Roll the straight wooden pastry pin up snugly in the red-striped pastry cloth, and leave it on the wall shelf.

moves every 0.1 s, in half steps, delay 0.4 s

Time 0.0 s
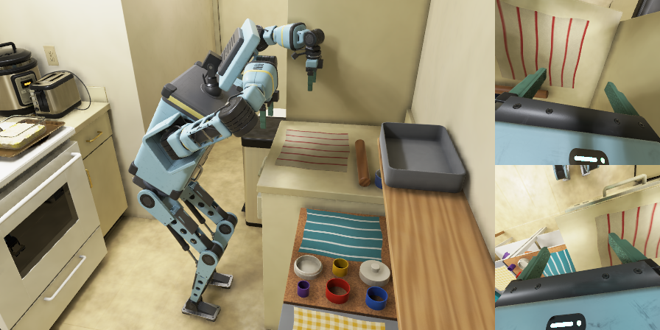C530 R515658605501600500526500597110e491622534 L571656698501600501526499597110e510611744

hold
R507502493500510500500 L490502496
R517506480500528498500 L477502492500500500495
R528512466501544496500 L465502488
R535514457501556494497 L461504488500500500496
R542516452503562492500e476500472 L456506487
R544516450503566492500 L447506490500500500496
R542514450501566492500 L441506491
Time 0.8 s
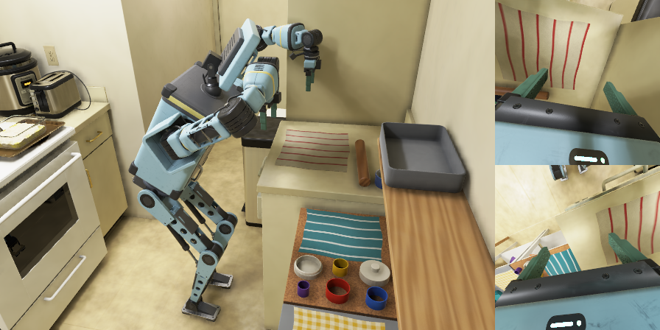C530 R518659602502600500539499592110e491622532 L568657697501600500526499597105e509611745

R542514450501566494497 L438506492500500502496
R542516450501566494500 L440508497500500502500
R542518450501566492500e486500486 L441508501500500500496
R542516450501566492500e487496490 L441508505
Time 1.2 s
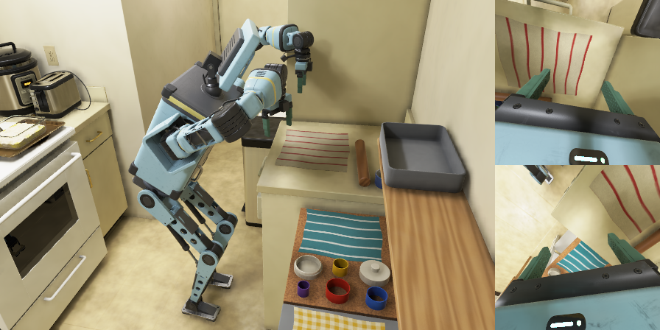C530 R526662591506600500576495564107e486623526 L557658694501600501526499597097e505611749

R542514450501566492500 L440508507500500502495
R542516450501566492500 L440510509500500502500
R542516450501566494497 L442510511
R540516452503564494500 L448508510
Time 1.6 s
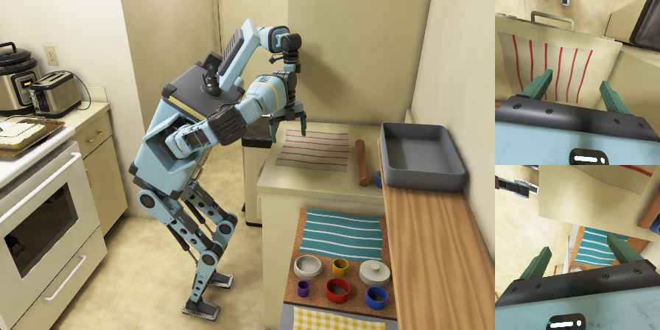C530 R536666581511599497598490520104e484624523 L544660694501600501526499597089e499613754

R538516453501562494500e500500500 L458506508500500500496
R533514459501552494500e500498502 L465506507
R525508468501542494500 L469504505
R515506480501528496500 L479502503
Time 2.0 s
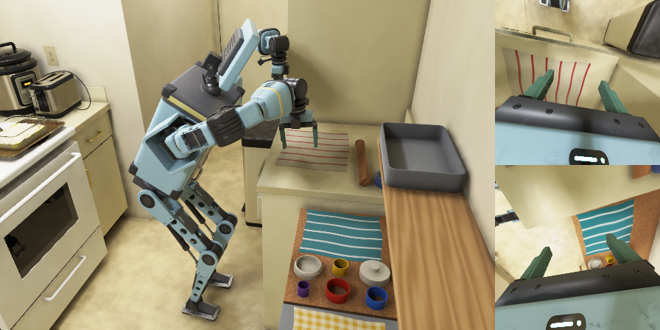C530 R544669571513599493596486476102e483624521 L533662695501600500526499597084e493617761

R507502491
hold
hold
L500502502
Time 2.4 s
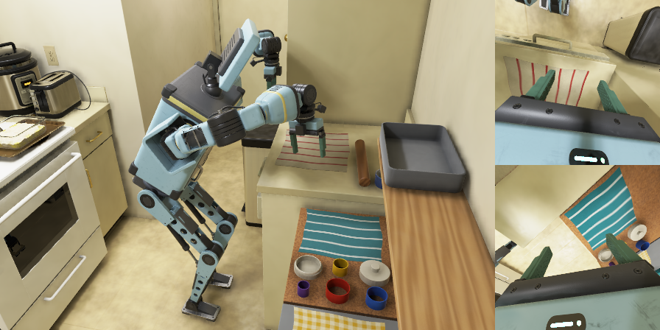C530 R551671562513599490577483438101e483625521 L524663697501600500526499597080e490621764

hold
L500500500 B500500501
B500498509
B501495523
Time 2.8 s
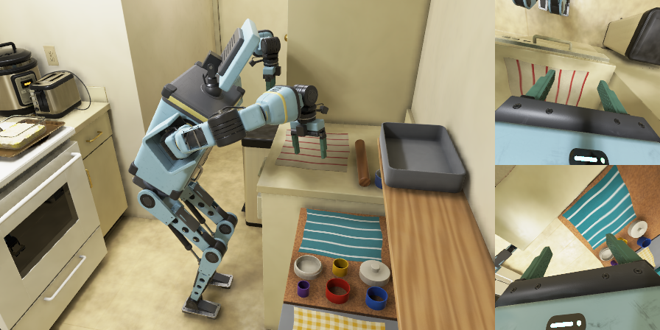C530 R552672561513599489575483437101e483625521 L524663697501600500526499597080e489622765

B502491538
B502488550
B503486561
B503484568
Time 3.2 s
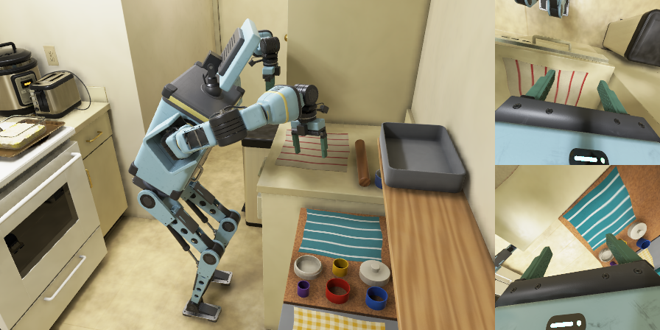C530 R553672563514599489577483438101e484625522 L523663698501600500524499597080e488622765

B504483572
B504483572
B503484569
B503486563
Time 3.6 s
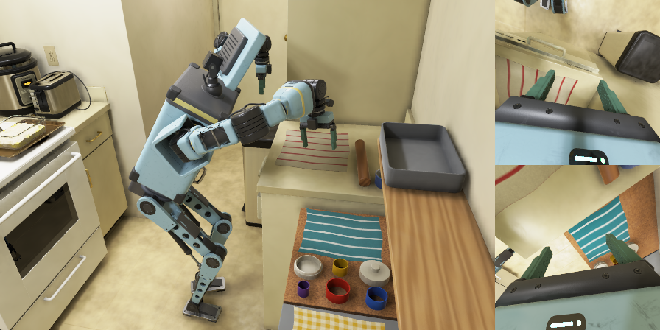C530 R562672575515599491584483449101e500625525 L514663705501600500511499599080e469622767

B502488553
B502491540
B501494526
B501497511
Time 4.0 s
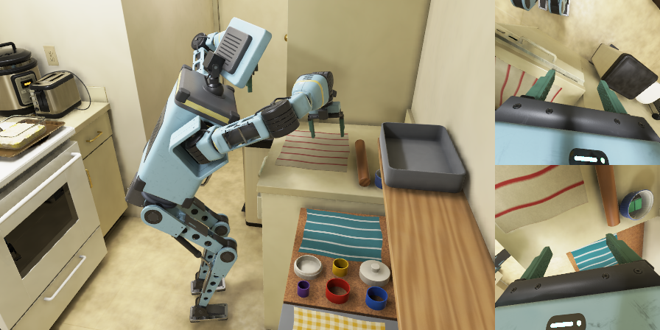C530 R574672600516599495594483471101e523625535 L496663715501600501487500599080e441622765

hold
hold
hold
hold
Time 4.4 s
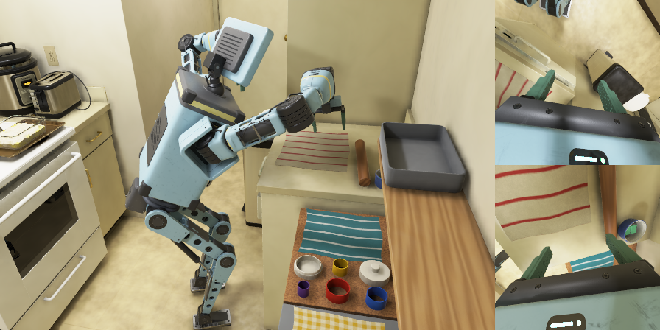C530 R577672612517599497597483481101e536625544 L487663718501600501476499597080e425622761

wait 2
L500500502
L499502506498502498500
L499502508494502497500e489514506
L498504512494502497500e485514506
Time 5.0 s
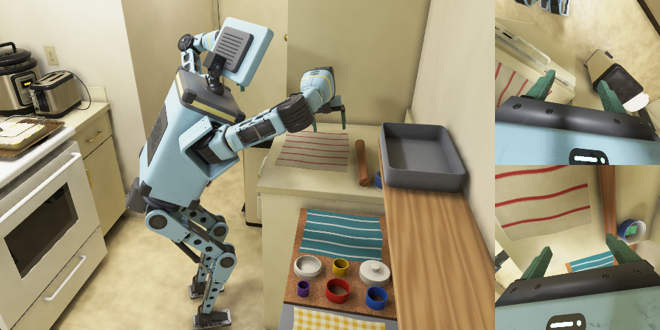C530 R577672612517599497597483481101e536625544 L488663718501600501476499597080e425622761

L500504514494504497500e485520508
L500506514493506495500e484528510
L500506514491506494500e482530511
L499508516489508494500e482536513
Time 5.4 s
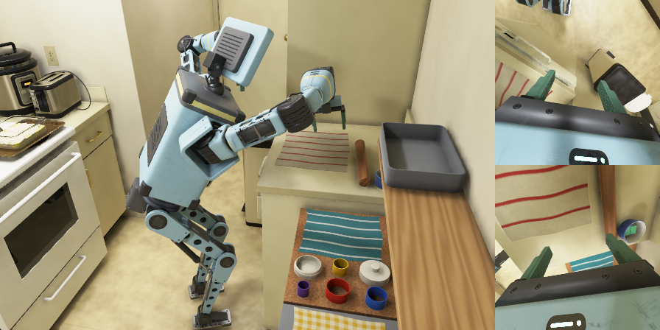C530 R577672612517599497597483481101e536625544 L488663719502600499477502597080e424624761

L501512516487510492500e484542514
L504514515487512492500e486544514
L506516513487514492500e492548515
L507518509487516490500e496554515
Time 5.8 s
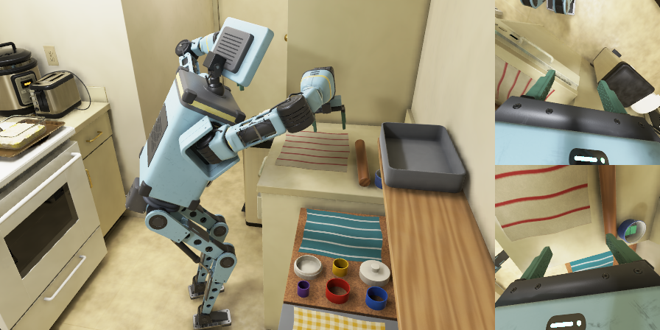C530 R577672612517598497597483481101e536625544 L487665722505600492482509598080e420629763

L509518506485520490500e499556516
L514520500485522490500e508556515
L519524497486526488500e514558514
L522524491488528486500e522558514
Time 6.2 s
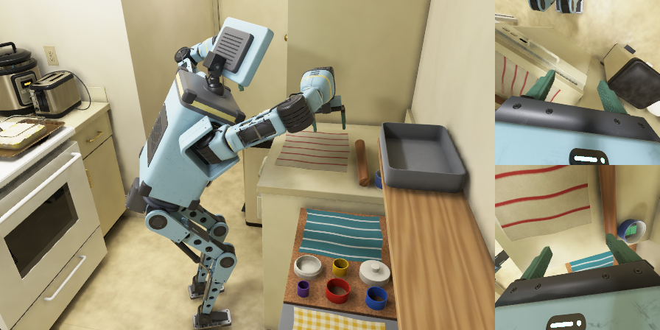C530 R577672612517599497597483481101e536625544 L488667725510598482490518598080e417639767

L525520484490532486500e532556513
L528520478490534486500e541554511
Re500500500 L531522472490538486500e549548510
L534518467492540487500e555540509
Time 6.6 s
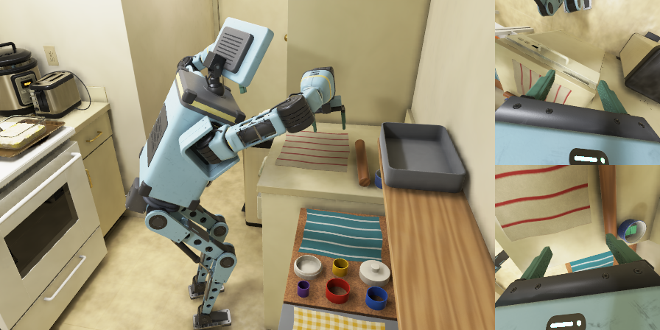C530 R577672612517599497597483481101e536625544 L492673725514594468512530595080e419652770

L535514461496542485500e564530504
L533514457500542486500e571526501
L532512452500544486500e571514497
L532508450503546484500e572508495
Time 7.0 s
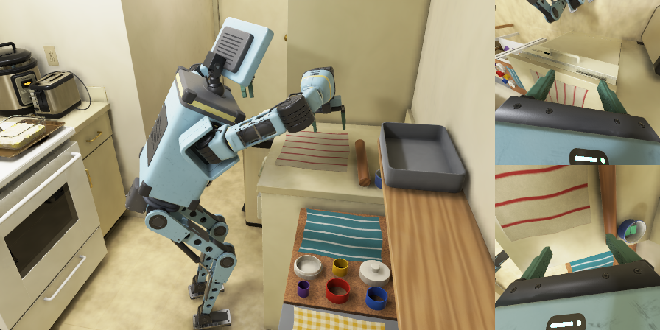C530 R577672612517599497597483481101e536625544 L498677720513589457540534585080e428663772

L530506448506546485500e572496493
L526506449510544487500e570488491
L524504451512544488500e571482487
L522506453512544488500e565474484
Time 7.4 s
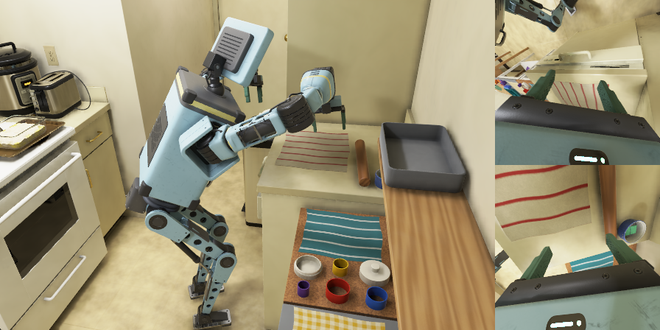C530 R577672612517599497597483481101e536625544 L504680712509588454565530570080e442669773

L519506456514542488500e560464481
L516504462516538488500e556462479
L514504466518536491500e550460480
L513504472520534491500e548456477
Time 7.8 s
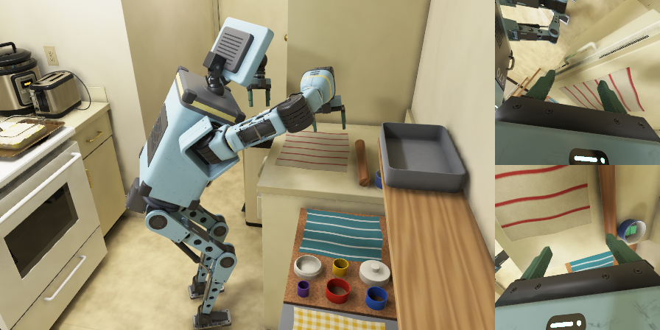C530 R577672612517599497597483481101e536625544 L511681699501591459590517541080e459667770

L512504476520532491500e538454476
L509506481519528493500e534456475
L510504485519526495500e528456478
L508504489517522495500e524458475
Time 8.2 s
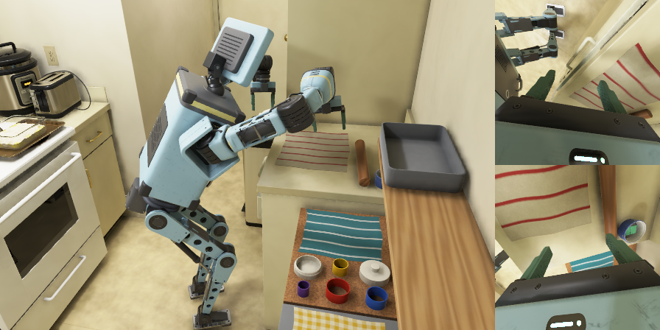C530 R577672612517598497597483481101e536625544 L514682691498596471599506515080e471659766

L507504493517520497500e520464479
L507502495515516496500e515466480
L505502497512514498500
L504500499511512498500e508476487
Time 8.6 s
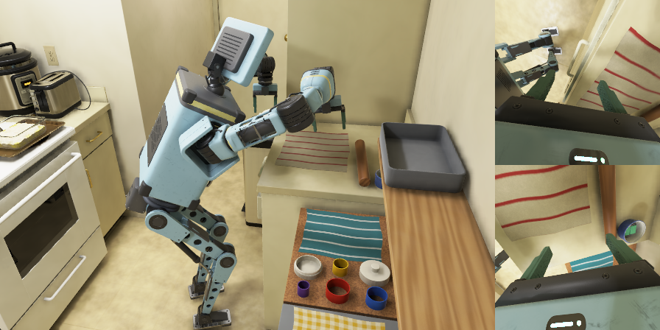C530 R577672612517598497597483481101e536625544 L517683687498599486600501494080e479649760

L504500501509508497500
L502500500506506499500
Le501492496
hold
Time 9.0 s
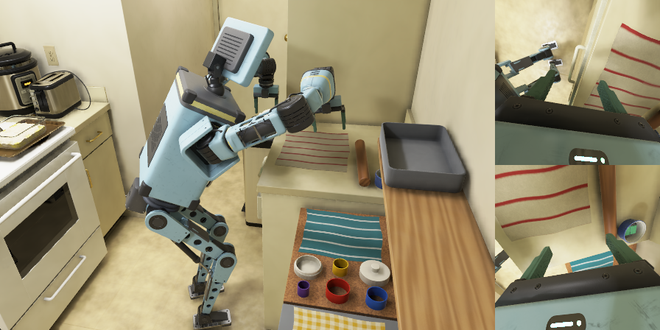C530 R577672612517599497597483481101e536625544 L518684686499600496598500482080e483642756

hold
R504500501500500500497 L504500501500500500495
R526510504 L519500509
R553522508500498500497 L533500519500500500492
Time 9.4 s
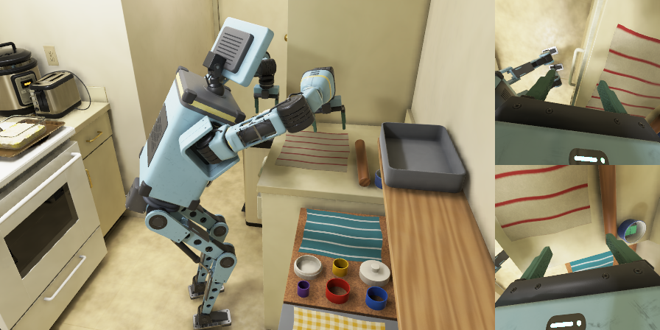C530 R577672612517599497597483481101e536625544 L518684686500600500598500478080e484639754

R579534515 L548500528
R595540517500498500497 L556502533500500500494
R600542518 L556502533
R599540516498498498500 L554500531500500498496e507504497
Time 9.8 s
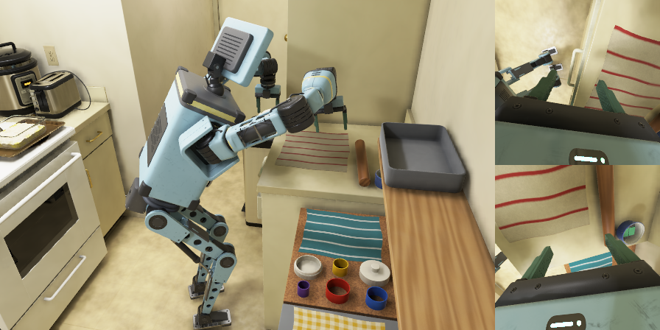C530 R581673612517599497597483481095e537626545 L521684688500600500598500478069e484639754

R579532513 L545500525e505498497
R557522509500498498500 L533500519
R532512505 L519500511
R510504502500500498497
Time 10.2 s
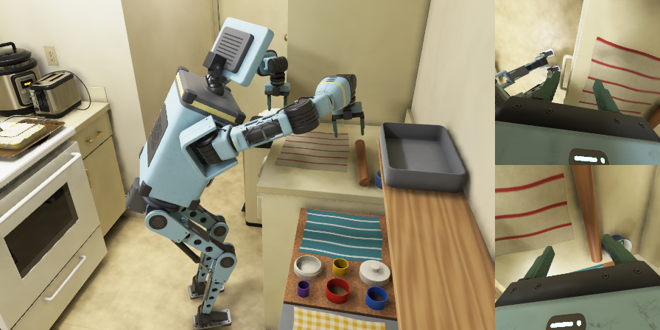C530 R601681616516599497597484482092e543633556 L532684695499600500598501478058e485642754

R500498500500500498497
hold
hold
hold
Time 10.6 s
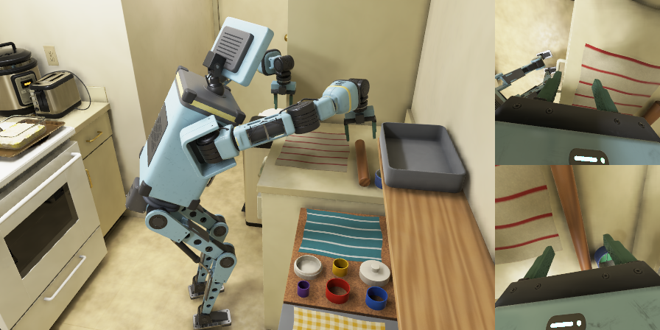C530 R612686618517599497597483483092e546639567 L538684698500600500598500478058e486642753

R503526496500500500493
R505554493500500500482
R509578491
R509584491
R509578493
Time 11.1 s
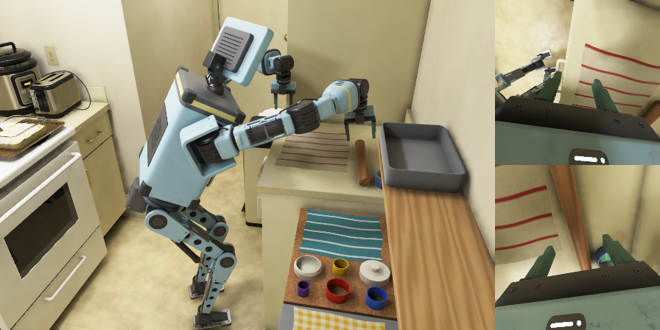C530 R611685617517598497597483483089e546639567 L538684698500600500598500478058e486642753

R509564495
R509552497
R506542499
R504524499
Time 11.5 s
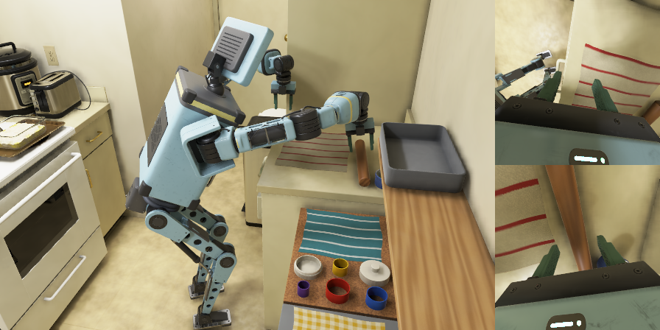C530 R613698616517598497597483483071e547646565 L538684698500600500598500478058e486642753

R502508500
R500500500
R500500500500500500460
R500500500500500500460
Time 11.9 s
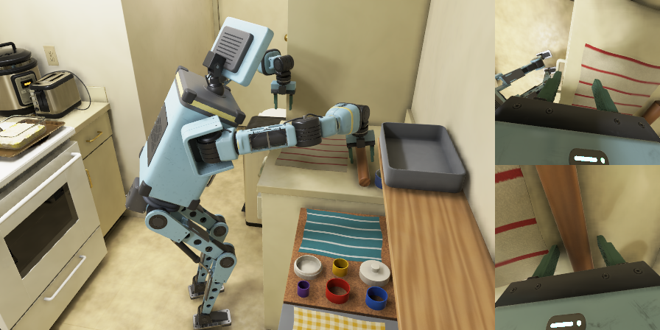C530 R615712615517599497597483483071e549652565 L538684698500600500598500478058e486642753

R500500500500500500460
R500500500500500500460e500492502
R500500500500500500490
R500500500500500500490
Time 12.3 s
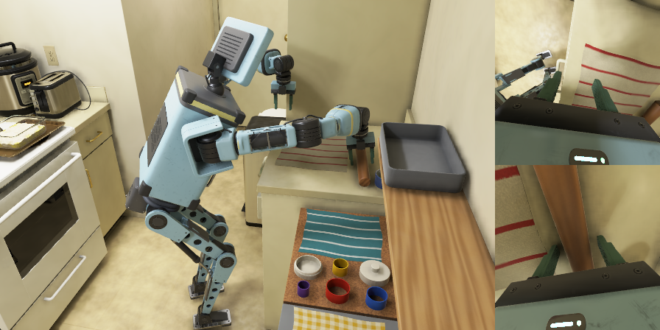C530 R615713615517598497597483483066e549652565 L538684698500600500598500478058e486642753

R500500500500500500490
hold
hold
hold
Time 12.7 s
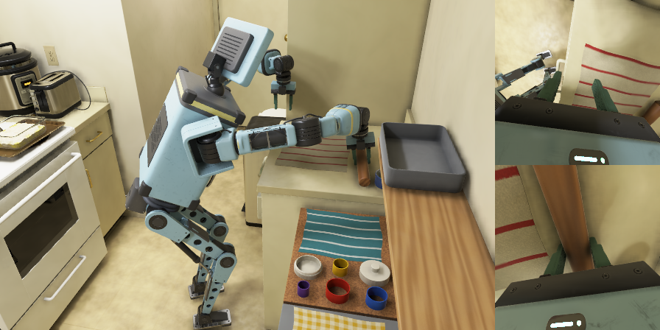C530 R615713615517598497597483483043e549651566 L538684698500600500598500478058e486642753

hold
R495474503
R488446510
R472426526500500502500
R451426543501502504500
R432446558501502506500
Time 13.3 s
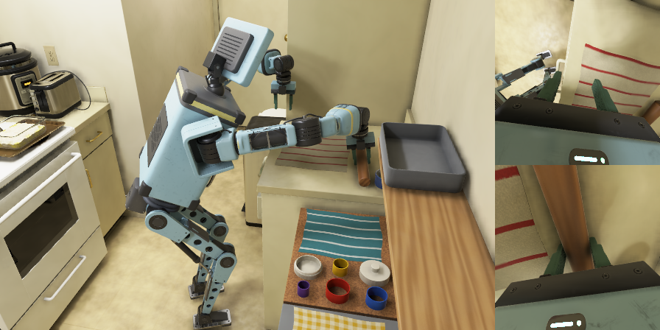C530 R615713615517598497597483483043e549651566 L538684698500600500598500478058e486642753

R423472565501502508500
R416488570502502511500
R418488570503502509500
R416490572503502509500
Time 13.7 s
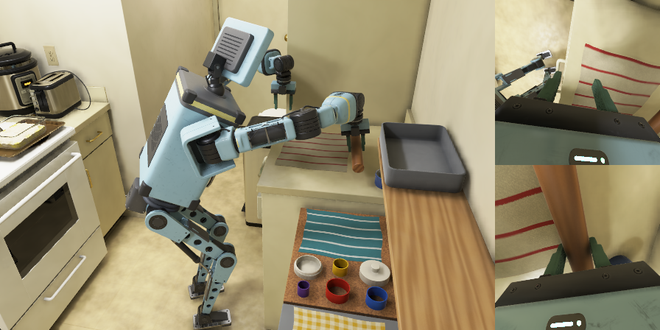C530 R607699622515599498597484482043e547644566 L538684698500600500598500478058e486642753

R416490570502502511500e492484535
R418490568502502511500
R423490565501502508500
R437494553501500506500
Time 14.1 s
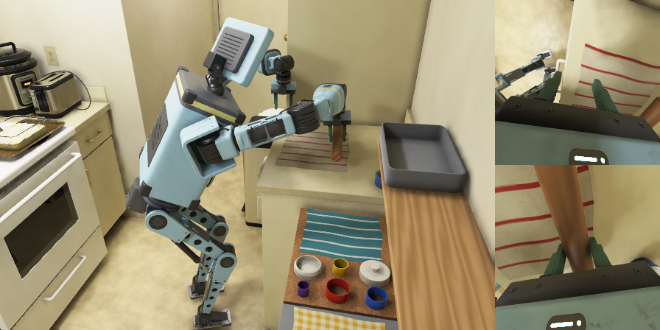C530 R589696637509600499598491481043e546640570 L538684698500600500598500478058e486642753

R453494539501500506500
R476496521
hold
hold
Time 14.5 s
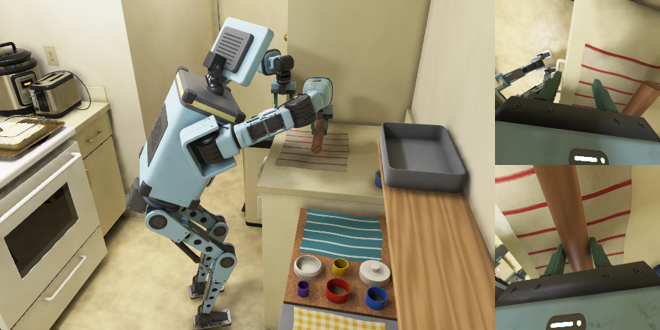C530 R574695650503600499598497479043e544638579 L538684698500600500598500478058e486642753

hold
R498524502
R495552503
R493570503500502500500
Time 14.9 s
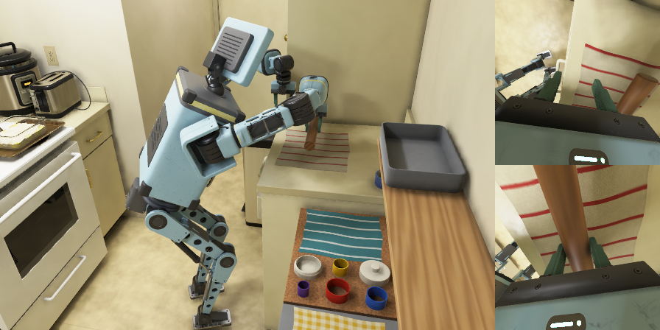C530 R568694655500600500598500479043e544638582 L538684698500600500598500478058e486642753

R495568503
R498556502
R498538500
R498518500
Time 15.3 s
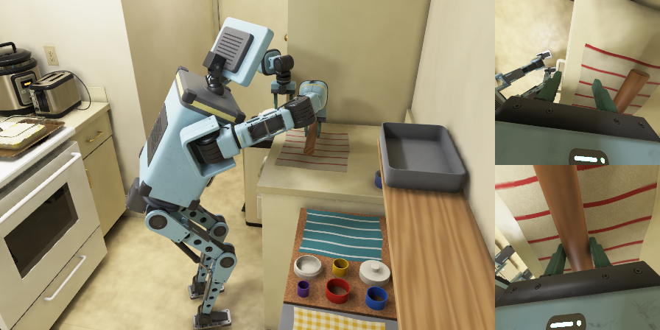C530 R567702656500600500598500479043e545640582 L538684698500600500598500478058e486642753

hold
hold
hold
R500502500500500500521
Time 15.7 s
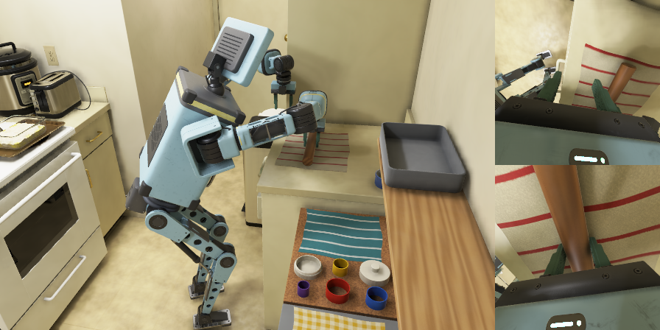C530 R567712656500600500598500478043e546647583 L538684698500600500598500478058e486642753

hold
hold
hold
R500496500 L500502500
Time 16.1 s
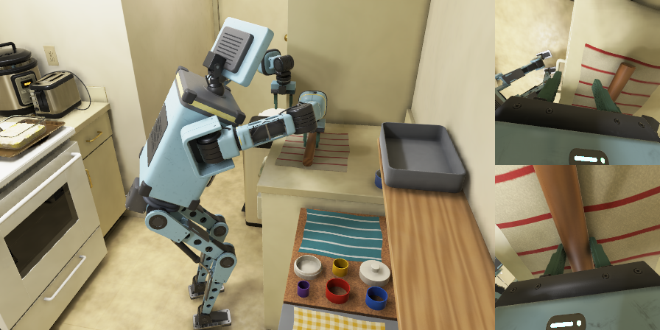C530 R567713656500600500598500478044e546647583 L538684698500600500598500478058e486642753

R500476500e495480503 L503508496
R498452498 L505516493
R483434489 L507520491
R465432478500500500497 L507522491
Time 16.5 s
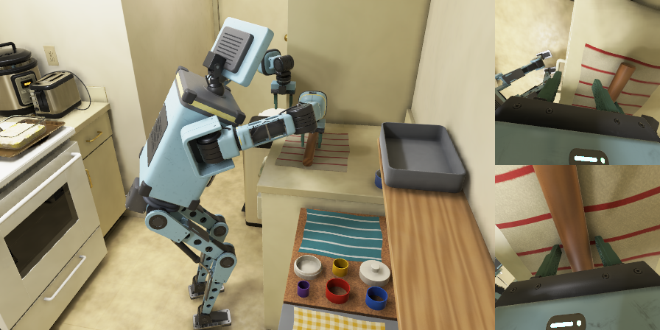C530 R567713656500600500598500478064e546647583 L538684698500600500598500478058e486642753

R441456464 L508526489
R423486451 L510532485
R413500446 L512534486
R413502446 L510534485
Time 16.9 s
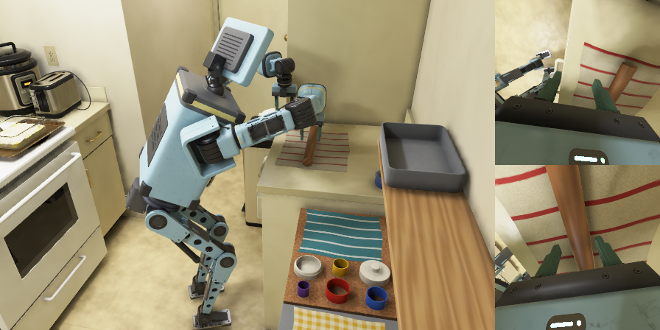C530 R564702654500600500598500478064e545641581 L540687697500600500598500479058e488643753

R413502448e492478450 L508526489e509506493
R419502451500500502497e490478458 L507520491e505502493
R436504459e493488468 L505514493
R454504472e495492479 L505516495
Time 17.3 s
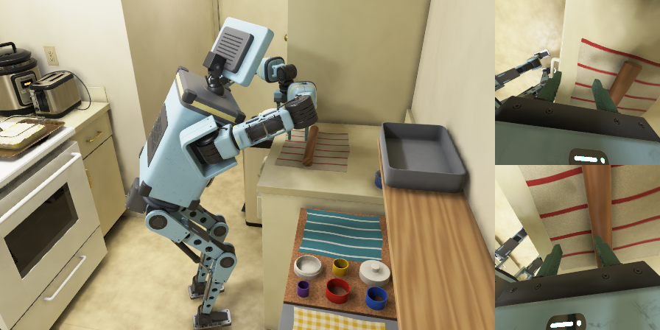C530 R548699644501600500598499478061e544635569 L542694694500600500598500478058e491646751

R476502486
R493500495
L500500500
hold
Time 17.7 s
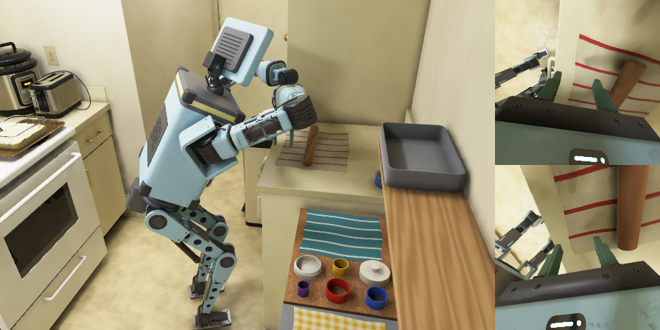C530 R532699634501600500598500478058e542631560 L543698692500600500598500478058e493647750

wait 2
R500524502500500500483 L502524498498500500483
R498550502500500500468 L504550499498500500468
R498566502 L504568499
R500568500 L504568499
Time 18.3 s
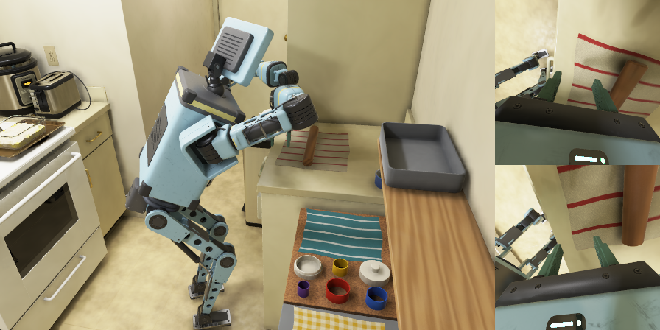C530 R530699633500600500598500478058e542630559 L544699692500600500598500478058e493648749

R498554500 L502554498
R498536500 L502536500
R500518500 L500518500500502500500e502504498
Re500498502 Le500494498
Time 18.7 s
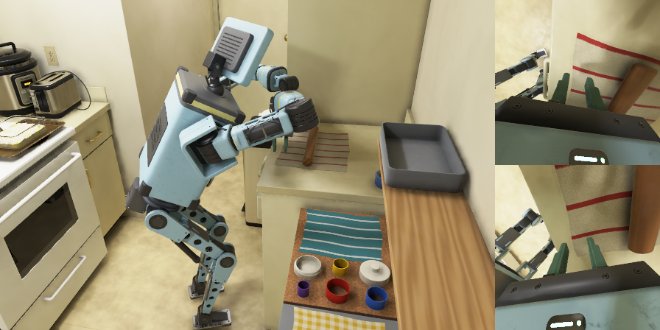C530 R530708634500600500598500478028e544634560 L544708692500600499598500478026e494652750

hold
hold
R500508500
R500506498 L500504500
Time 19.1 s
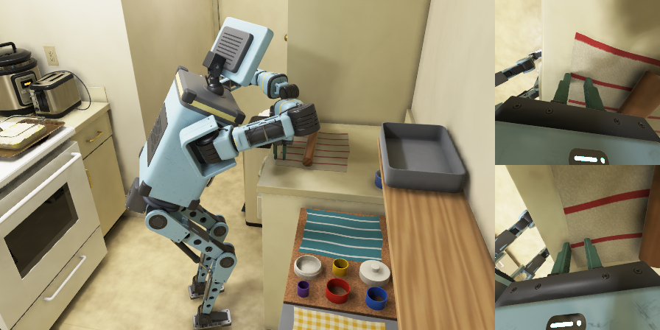C530 R530716634500600500598500478026e545639562 L545716691501600500598499478026e495656750

R504506499 L502504500
R506506499500500500490 L506504499500500500490
R509506497 L508504499
R511506498500500500490 L509504497500500500490
R511506498500500500493 L508504499500498500493
R511506498500500500493 L508504499500498500493
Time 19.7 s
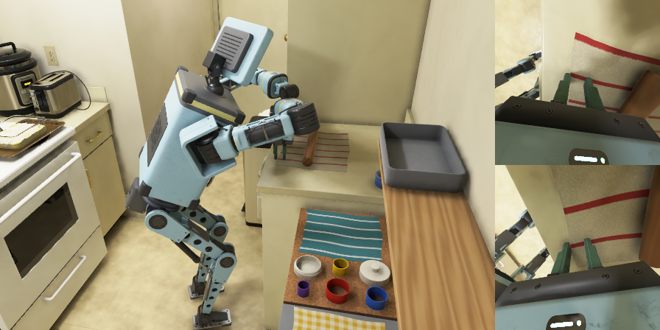C530 R530716634500600500598500478026e545638562 L545716691500600500597500478026e495655749

R509506497 L510506500
R509506497498500500495 L508506499500500502495
R507506497 L506504499
L504506501500500500500
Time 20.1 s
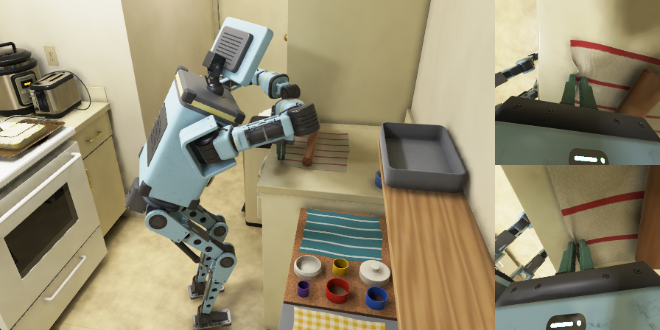C530 R531716633500600501598500478009e545638561 L546716691501600500598500478009e496655749

L502506500
hold
hold
hold
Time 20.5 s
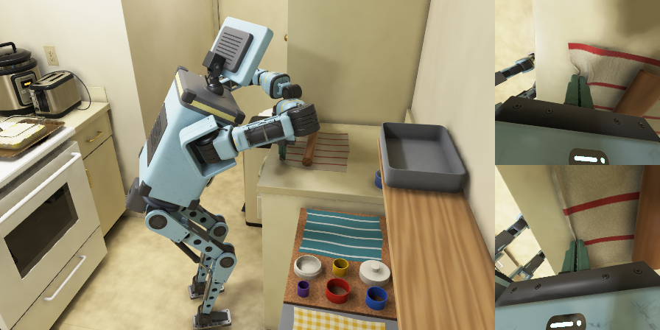C530 R533716633500600500598500478002e545638561 L548716691500600500598500478002e497656748

R511482496500500502500 L508482499
R519456495 L517458497500500502500
R523434494502500502500 L523436494
R528428492 L527430494502500502500
R540434490499500504500 L538434492501500504500e524464463
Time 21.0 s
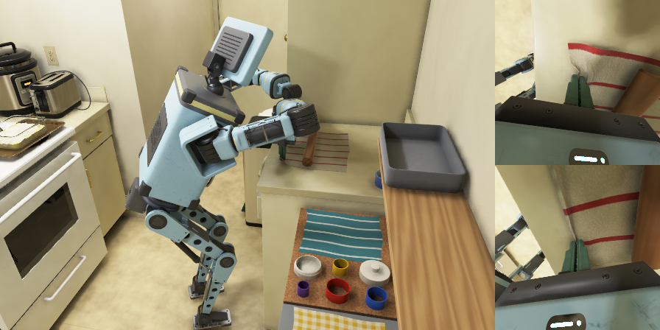C530 R533715633500600500598500478002e545638561 L548716691500600500598500478002e496656748

R553444488 L553446488501500504500
R565458486501502504500e495494483 L563460486
R572470483501502504500e496498485 L567470484502500502500
R574490481 L571488485501500504500
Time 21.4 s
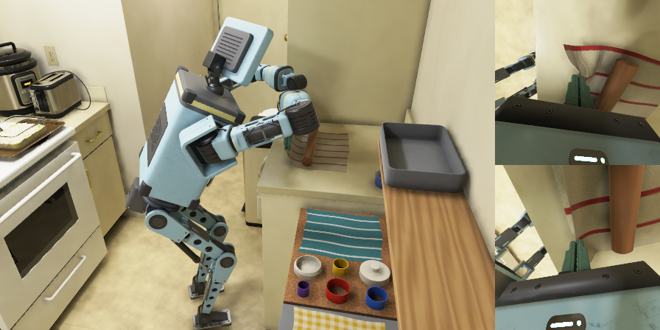C530 R539702631499600501598501478002e543634556 L553702689499600500598501478002e499651744

R574506483500500502500 L571506485
R567524484501500504500 L565524486502500502500
R555536486501500504500 L556534489502500502500
R538540490500500502500 L540540492502500502500
